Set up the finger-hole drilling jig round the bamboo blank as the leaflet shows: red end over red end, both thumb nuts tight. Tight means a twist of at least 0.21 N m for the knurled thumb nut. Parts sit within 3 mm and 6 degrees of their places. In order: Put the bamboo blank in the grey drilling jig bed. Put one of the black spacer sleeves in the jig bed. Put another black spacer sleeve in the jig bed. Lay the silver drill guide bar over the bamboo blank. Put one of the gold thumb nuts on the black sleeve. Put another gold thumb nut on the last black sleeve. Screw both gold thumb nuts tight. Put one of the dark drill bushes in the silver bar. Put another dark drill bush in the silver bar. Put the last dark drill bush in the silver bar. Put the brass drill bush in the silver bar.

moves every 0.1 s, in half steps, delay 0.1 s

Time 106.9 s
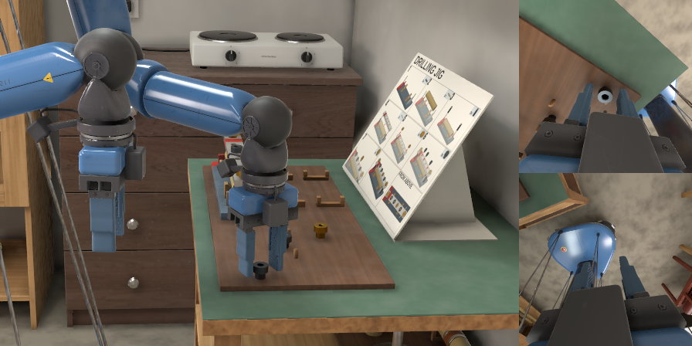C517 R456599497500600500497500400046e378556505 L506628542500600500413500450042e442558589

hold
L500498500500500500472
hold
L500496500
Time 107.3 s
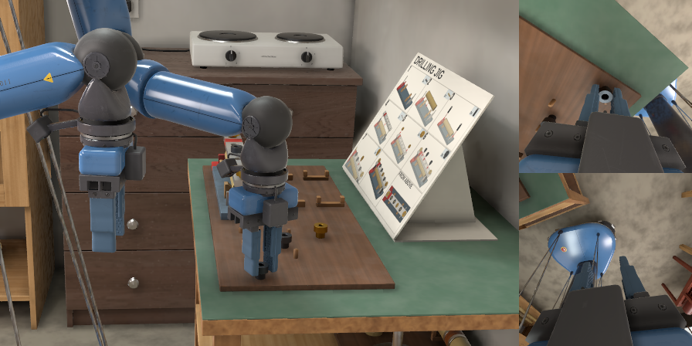C517 R456599497500600500497500400046e378556505 L506628542500600500413500450023e442558589

L500478500
L500456503
L497440515500502500500
L495432531500504500500
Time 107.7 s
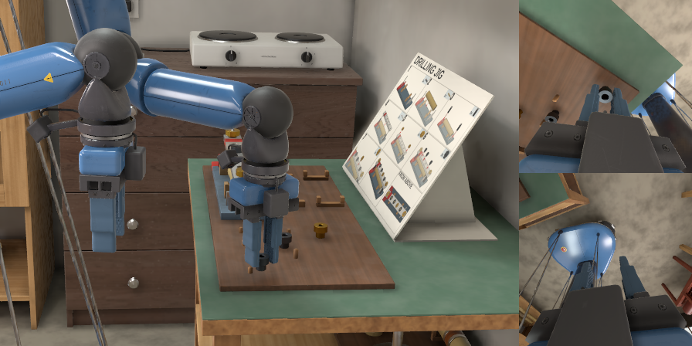C517 R456599497500600500497500400046e378556505 L506621542501600500413500450023e441559591

L492438556502508501500
L491452579502512501500
L490468594502512501500
L488478600502514501500
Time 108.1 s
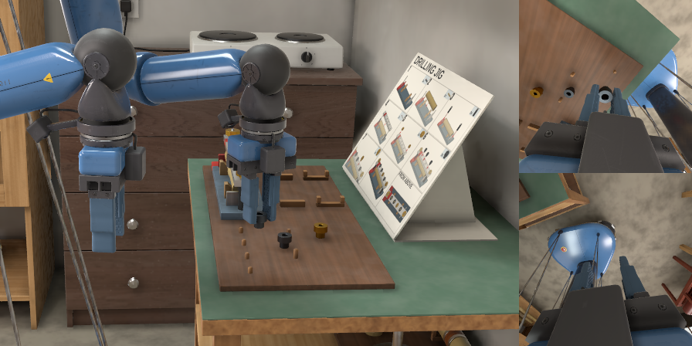C517 R456599497500600500497500400046e378556505 L504609556501600500410500456023e435561598

L487480601500514500500
L487482601500514500500
L487482601502516501500
L489482602502516501500
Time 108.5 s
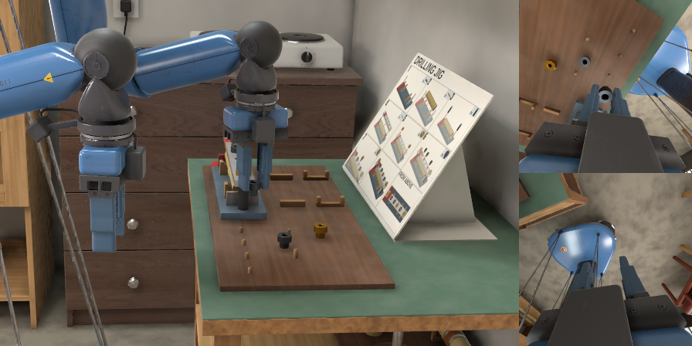C517 R456599497500600500497500400046e378556505 L501605578500600499406500466023e426563606

L489482602503514500500
L489482602503514500500
L488484604502514501500
L487490601502514501500
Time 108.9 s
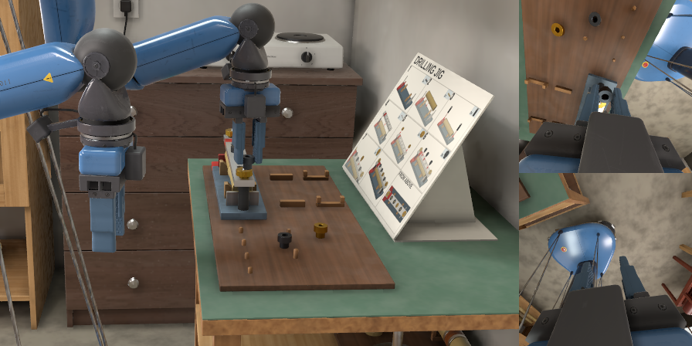C517 R456599497500600500497500400046e378556505 L498600601500600499403500477023e421563608

L488506590502512501500
L491522575503510500500
L494534550501508498500
L497538525
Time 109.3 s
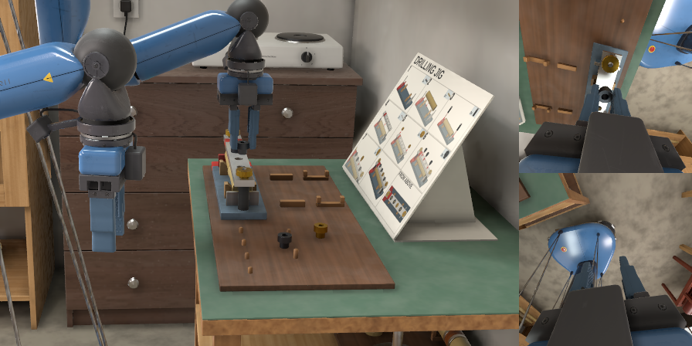C517 R456599497500600500497500400046e378556505 L496603619500600500401500486023e419564609

L499524509
hold
L500500500
hold
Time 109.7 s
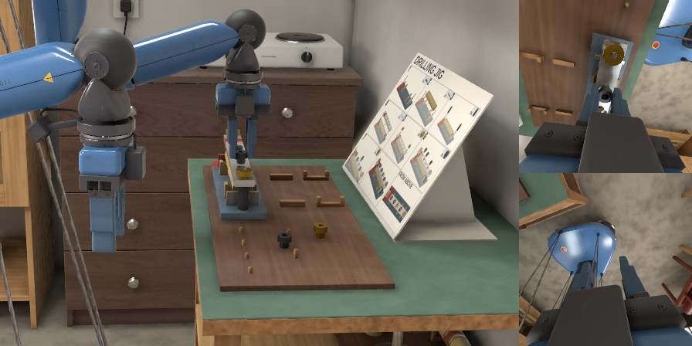C517 R456599497500600500497500400046e378556505 L496607621500600500401500487023e418564609

L500502500
L500510500
L502518501
L502520501
L500520500
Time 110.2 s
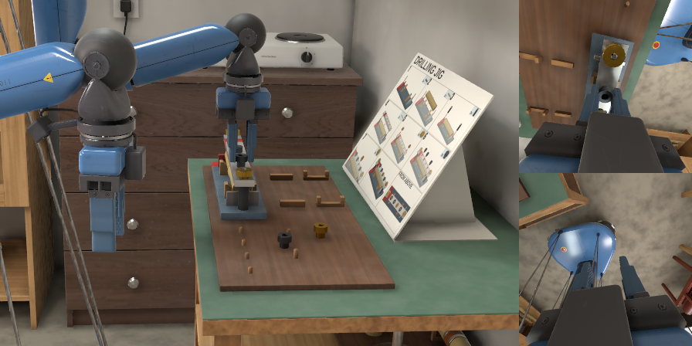C517 R456599497500600500497500400046e378556505 L496610621500600500401500487023e418564609

L500514500
hold
hold
L500504500500500500519
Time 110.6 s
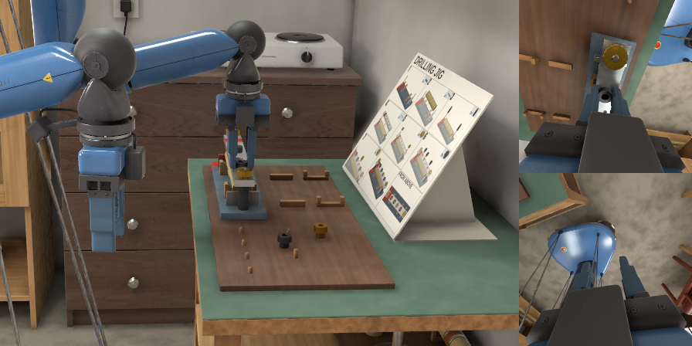C517 R456599497500600500497500400046e378556505 L496612621500600500401500487023e417564609

hold
hold
hold
hold
hold
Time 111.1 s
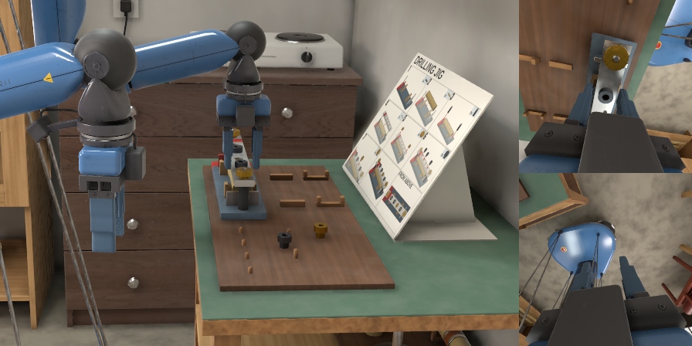C517 R456599497500600500497500400046e378556505 L496613621500600500401500487042e417564609

L498486499
L501466498
L508458486
L515462462
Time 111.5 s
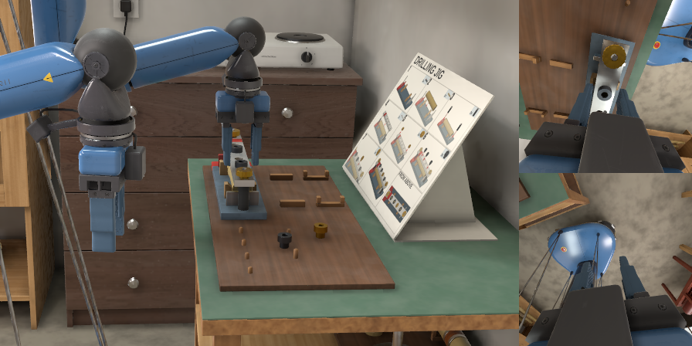C517 R456599497500600500497500400046e378556505 L496607620501600500401501487042e418564609

L525474437
L534490417
L538504404499502502500
L539510403
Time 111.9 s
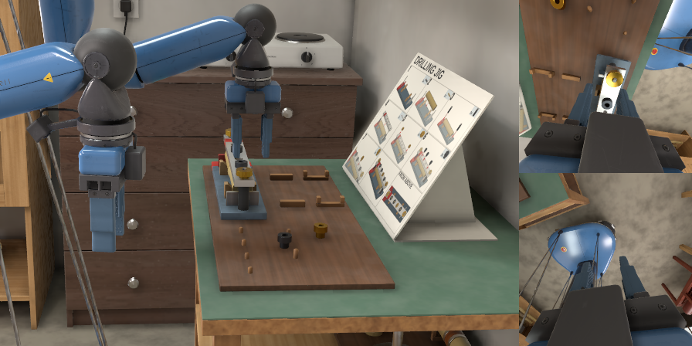C517 R456599497500600500497500400046e378556505 L503604603500600500401500487042e426563608

L539514403
L539516403
L537524409
L532538420
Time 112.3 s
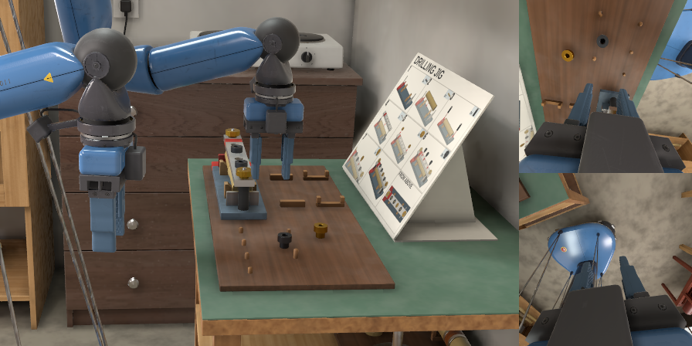C517 R456599497500600500497500400046e378556505 L512608581500600500401500488042e436561603

L523548440
L513550468
L506538487
L502516497
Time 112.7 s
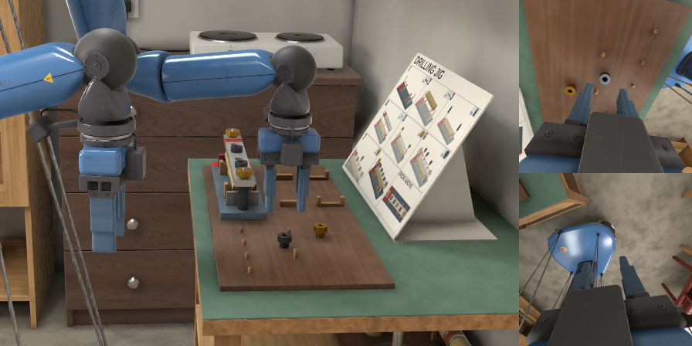C517 R456599496500600500497500400046e378556505 L515617573499600500401499488042e441560600

hold
hold
L500522500
L500542500
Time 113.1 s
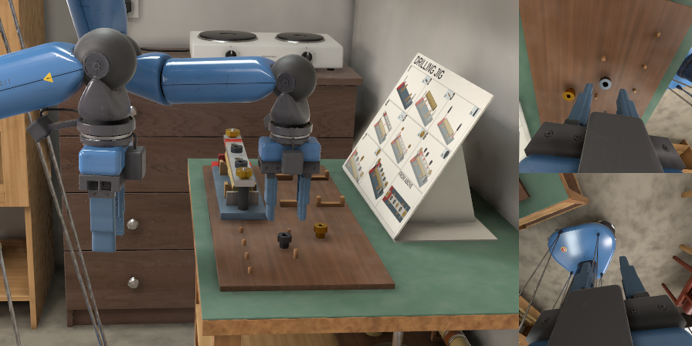C517 R456599497500600500497500400046e378556505 L516620572500600500401500488042e441560600

L500544500
L500538500
L500522500
hold
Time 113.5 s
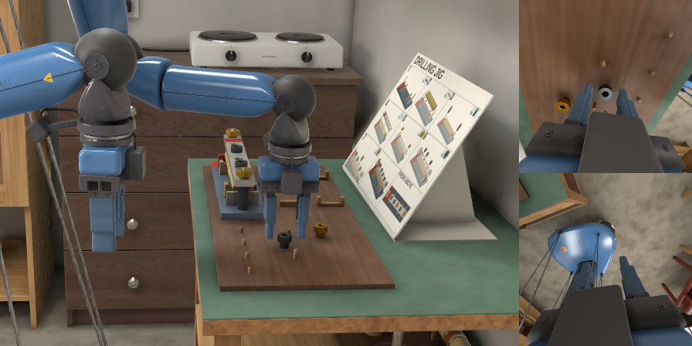C517 R456599497500600500497500400046e378556505 L516628572500600500401500488042e441560600

hold
hold
L499500502500502500460
L500500500500502500460
L500500500500500500460
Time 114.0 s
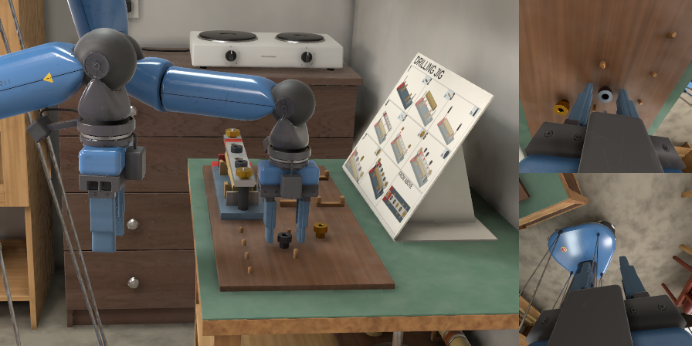C517 R456599497500600500497500400046e378556505 L516628573500600500401500488042e441560600

hold
L500500500500500500461
hold
L500496500
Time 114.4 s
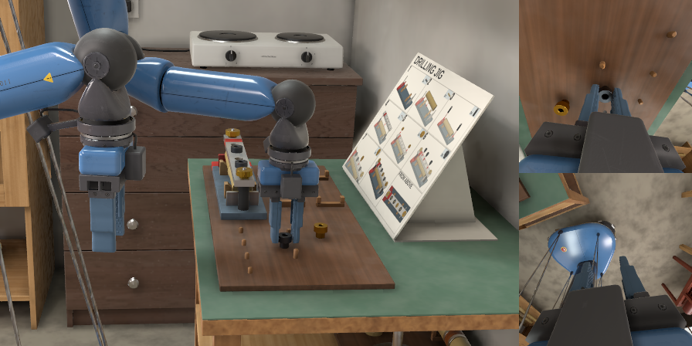C517 R456599497500600500497500400046e378556505 L516628573500600500401500488023e441560600

L500476500
L500452500
L500426500
L498408503
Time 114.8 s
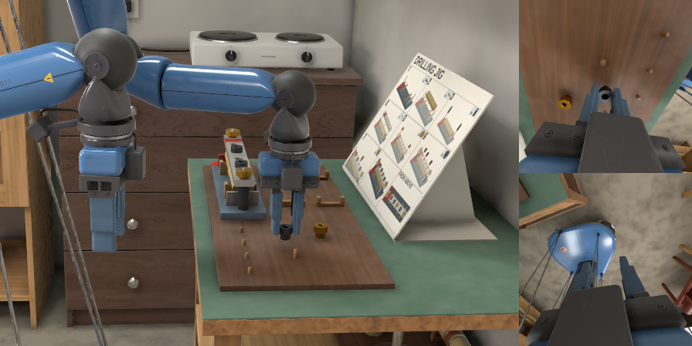C517 R456599497500600500497500400046e378556505 L516621573500600500401500488023e440560600

L493414520
L489432539502500501500
L484456564
L476474586
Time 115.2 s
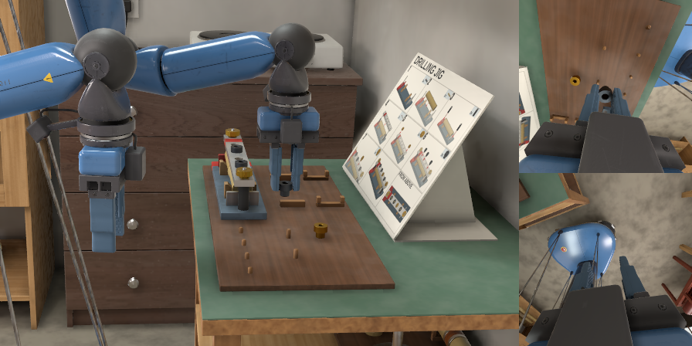C517 R456599496500600500497500400046e378556505 L514603579500600500401500488023e438561603

L472488598500502500500
L471496604
L471500604502502501500
L472502602502502501500
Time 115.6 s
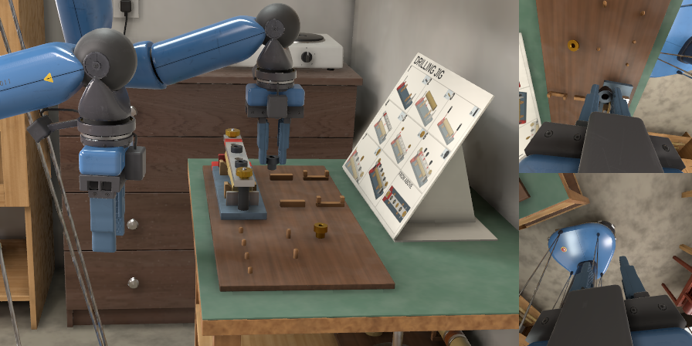C517 R456599497500600500497500400046e378556505 L508601600500600499401500489023e430563608

L472502602502502501500
L473500604
L472500605503502500500
L471502604503504500500
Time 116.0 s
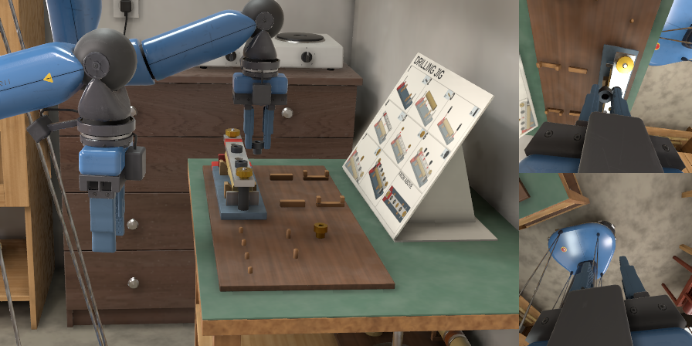C517 R456599497500600500497500400046e378556505 L501601626500600500400500491023e425563610

L471502604
L473502604
L474508602502502501500
L475516595
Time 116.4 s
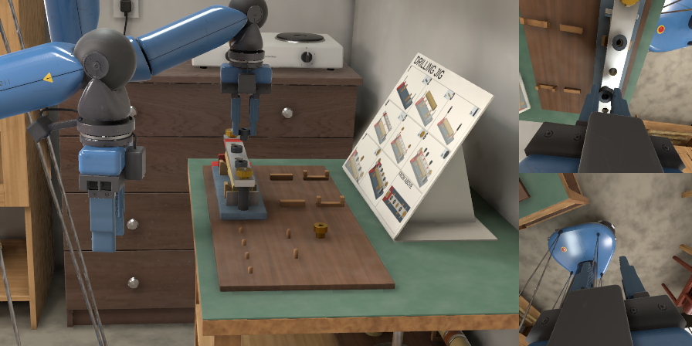C517 R456599497500600500497500400046e378556505 L494602649500600500400500493023e426563613

L482524568
L489528539
L496520519
L499506504
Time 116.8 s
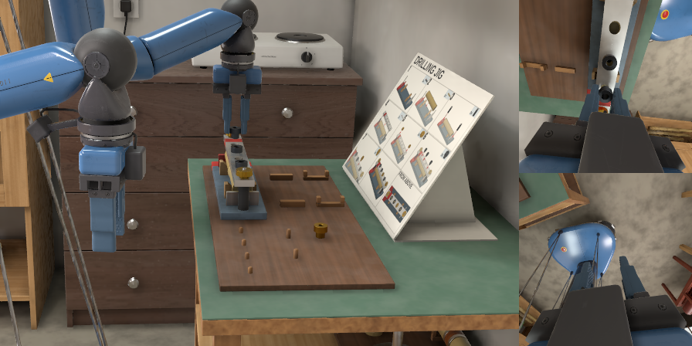C517 R456599497500600500497500400046e378556505 L491607659500600500400500493023e426563615

hold
hold
L502508501
L502518501
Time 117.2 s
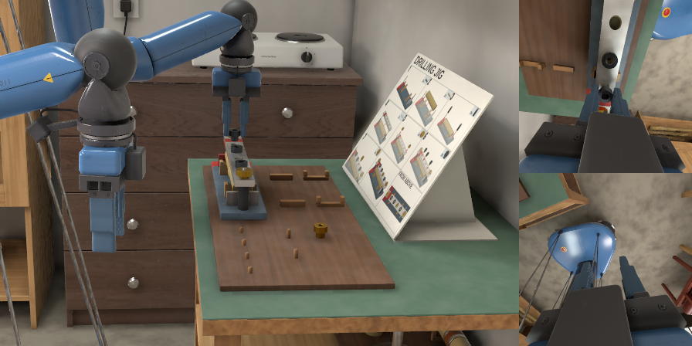C517 R456599497500600500497500400046e378556505 L491608659500600500400500493023e426563615

L500522500
L500520500
L500512500
hold
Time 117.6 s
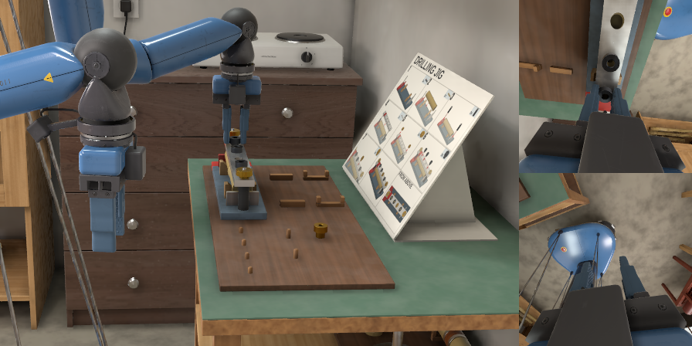C517 R456599497500600500497500400046e378556505 L492612659500600500400500493023e426563615

hold
L500500500500500500519
hold
hold
hold
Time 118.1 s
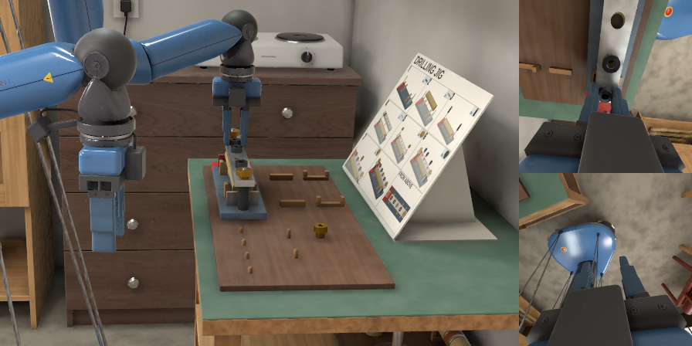C517 R456599497500600500497500400046e378556505 L492612659500600500400500493040e426563615

hold
hold
L500490500
L500476500
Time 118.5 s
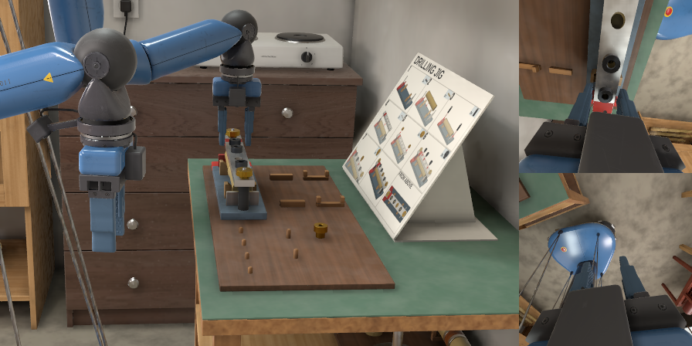C517 R456599497500600500497500400046e378556505 L492611659500600500400500493042e426563615

L508470486
L520476461
L532484437
L542492420
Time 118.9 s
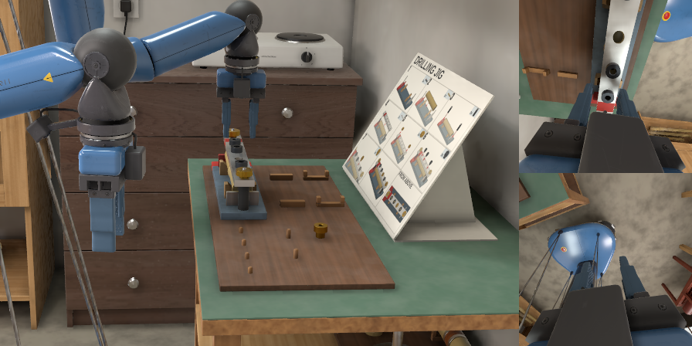C517 R456599497500600500497500400046e378556505 L497606649500600501400500493042e427563614

L548498411
L549500410
L548500411498500499500
L547502409
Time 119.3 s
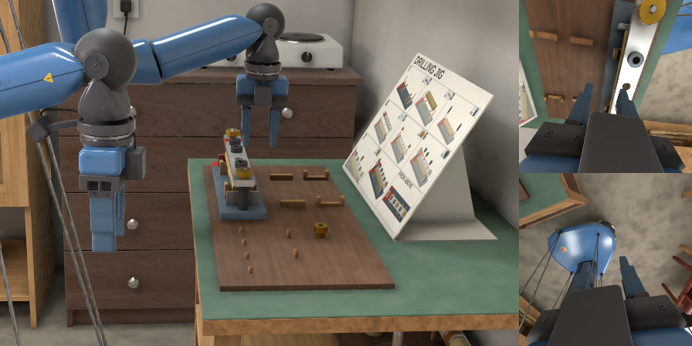C517 R456599497500600500497500400046e378556505 L508606629500600501400500493042e431562612

L547502409
L547502409
L549500410
L549500410
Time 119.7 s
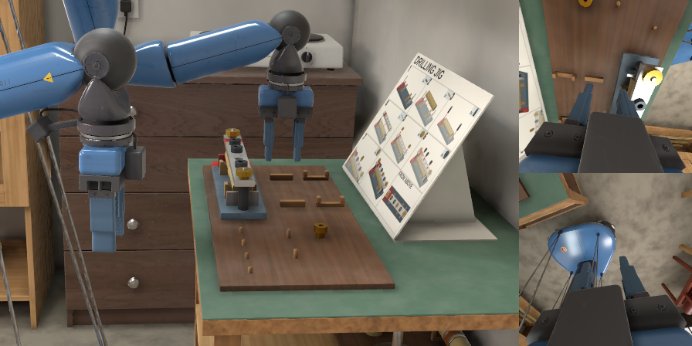C517 R456599497500600500497500400046e378556505 L518606611500600501400500493042e439561609

L548504411
L546508410
L542518420
L535534434
